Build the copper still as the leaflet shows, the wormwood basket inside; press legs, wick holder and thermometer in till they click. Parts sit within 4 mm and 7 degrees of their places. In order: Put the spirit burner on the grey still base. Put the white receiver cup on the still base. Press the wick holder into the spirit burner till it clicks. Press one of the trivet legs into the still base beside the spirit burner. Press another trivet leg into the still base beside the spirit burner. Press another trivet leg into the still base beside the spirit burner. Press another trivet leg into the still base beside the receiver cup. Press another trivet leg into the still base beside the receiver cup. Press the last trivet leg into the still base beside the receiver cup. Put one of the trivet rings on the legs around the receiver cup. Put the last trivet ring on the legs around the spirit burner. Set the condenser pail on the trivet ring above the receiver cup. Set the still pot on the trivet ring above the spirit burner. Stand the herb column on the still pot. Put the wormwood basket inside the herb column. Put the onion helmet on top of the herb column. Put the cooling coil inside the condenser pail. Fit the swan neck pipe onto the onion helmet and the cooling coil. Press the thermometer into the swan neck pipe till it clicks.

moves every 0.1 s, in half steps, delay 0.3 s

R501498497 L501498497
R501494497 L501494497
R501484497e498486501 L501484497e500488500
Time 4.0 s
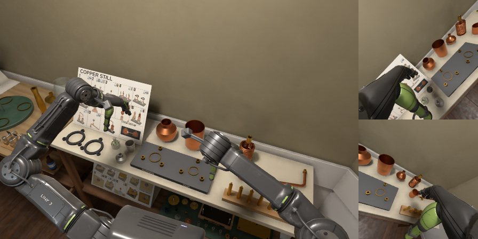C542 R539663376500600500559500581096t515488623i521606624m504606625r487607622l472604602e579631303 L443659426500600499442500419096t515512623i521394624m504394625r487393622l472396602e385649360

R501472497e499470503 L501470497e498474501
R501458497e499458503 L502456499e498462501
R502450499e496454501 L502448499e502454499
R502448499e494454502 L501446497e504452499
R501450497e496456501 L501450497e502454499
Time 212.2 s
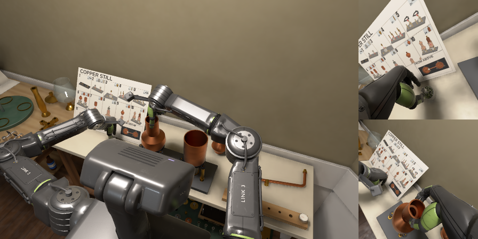C542 R477662430484599499497501600047t515516624i524578625m506578625r490543556l478542551e546621358 L427705450500600500492500400012t515472625i515435625m506456574r490460566l479461560e368652372

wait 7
Rt501517497i498491499m500493499 L502508499501498502500
Rt501507500i499497500m500497500 L502520499
Rt500499500i500501500m500501500 L502524499
Rt500497500i501503500m500503500 L502522499
Rt500496500i500505500m500505500 L501512497
Rt500492500i500508500m500508500r500500503l500499503
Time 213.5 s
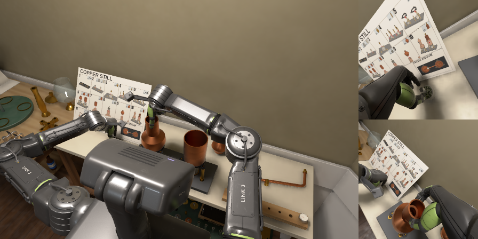C542 R477662430484599499497501600049t515515625i523579625m506578625r490543556l478542551e546621358 L427708450499600500493500400012t515472625i515434625m506456574r490460566l479461560e369653373

Ri500505500m500506500r500498506 L501496497500500500500
Rt500496500r500499504l501497504 Lt500493500i500505500
Rr500497504l501498503
Rt500501500r500498504l501499503 L501498497t500494500i501505500
Lt500495500i501505500
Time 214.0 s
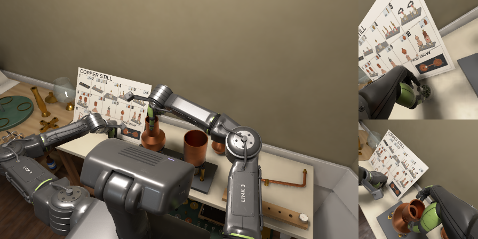C542 R477662430484599499497501600065t515506625i524587625m506586625r490542560l478540554e546621358 L427710450499600500493500400012t515472625i515435625m506456574r490460566l479461560e369653373

Rr500500502l500500502 Lt500499500i500503500
Rr500501502 Lt500495498i500504498
Rl500500502 Lt501491497i501508497m500500497r500500498l500499498
Lt501487496i502511496r500500497l501500497
Lm500500497r500500497l501499497
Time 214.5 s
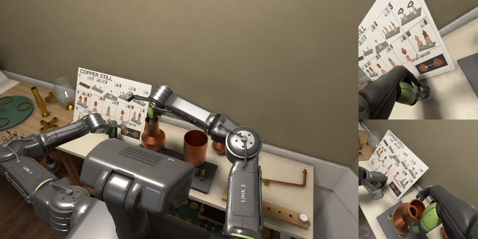C542 R477662430484599499497501600065t515507625i524587625m506587625r490540565l479539558e546621358 L427710450499600500493500400003t515466625i516440626m506456574r490460566l479461560e369653373

Lm500500497r500500497l501499497
Lm500500497r500500497
Lt502489496m500500497r500500497l500500498
hold
R500496496 L501494497m500500497r500499497l500500498
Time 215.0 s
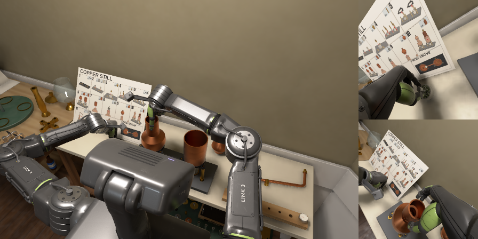C542 R477662430484599499497501600065t515507625i524587625m506587625r490541566l479539560e546621358 L427711450499600500493500400001t515464624i516440625m506456569r490460561l479460555e369653373

R500488496 L501484497
R506478493 L501468497m500500497r500499498l500499498
R525464487 L503442497
R548456480500502500500 L505420496m500499498r499499498
R575468473499506498500 L508402494
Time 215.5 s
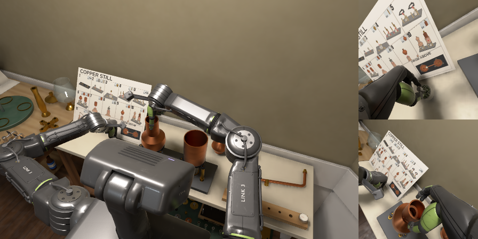C542 R477661430484599499497501600065t515507625i524587625m506587625r490541566l479539560e546620358 L427709450499600500493500400001t515464624i516440625m507456566r490459558l479460553e369653373

R596486464498512496500 L514394492m500499499r500499499l500499499
R602498464498516494500 L520394490
R600502464498520494500 L525396487
R599504463498522494500 L532398484498506501500
R599506463499522492500 L540402481498512501500e531476533
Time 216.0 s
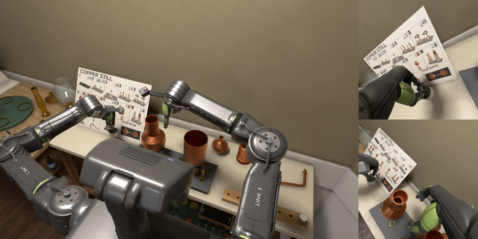C542 R497654423486599500505501600065t515507625i524587625m506587625r490541566l479539560e563615350 L429683449499600500493500400002t515464624i516440625m507455563r490458556l478458551e370650375

R599508463499520492500 L549406477500516500500
R599508463498520494500 L558412473500522500500
R600508464498522494500 L567422469500524500500
R600510464497522493500 L576428468500524500500
R599512463497522493500 L581436466500524500500
